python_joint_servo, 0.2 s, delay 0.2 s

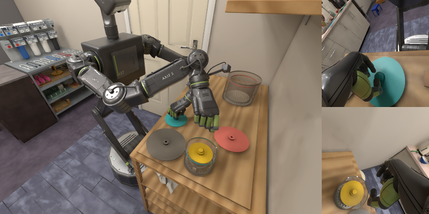R joints 83 8 -61 67 30 -110 78, 633 -100 254, 3 -1 -100, 76 -65 3, 20, tips 16 23 106, 17 72 107, 6 44 74, -10 40 66, -21 39 60. L joints 60 33 -72 91 103 -82 -80, 392 76 36, -2 -3 -100, 66 75 -3, 7, tips 18 -31 106, 18 -62 108, 7 -44 72, -10 -40 65, -22 -39 58. Torso joints 407. Base. Camera 751 -480 635, -51 59 -62, 77 63 -3
right.servo_j([1.455, 0.145, -1.057, 1.169, 0.520, -1.911, 1.368])
right.gripper.move(0.020)
right.move_thumb(0.016, 0.023, 0.106)
right.move_index(0.017, 0.072, 0.107)
right.move_middle(0.006, 0.044, 0.074)
right.move_ring(-0.010, 0.040, 0.066)
right.move_little(-0.021, 0.039, 0.060)
left.servo_j([1.055, 0.572, -1.262, 1.582, 1.803, -1.438, -1.391])
left.gripper.move(0.007)
left.move_thumb(0.018, -0.031, 0.106)
left.move_index(0.018, -0.062, 0.108)
left.move_middle(0.007, -0.044, 0.072)
left.move_ring(-0.010, -0.040, 0.065)
left.move_little(-0.022, -0.039, 0.058)
torso.move(0.407)
base.move(0.000, 0.000, 0.000)

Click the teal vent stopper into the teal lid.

left.gripper.move(0.000)
left.move_thumb(0.018, -0.035, 0.106)
left.move_index(0.019, -0.054, 0.108)
left.move_middle(0.007, -0.044, 0.074)
left.move_ring(-0.010, -0.040, 0.066)
left.move_little(-0.021, -0.039, 0.060)
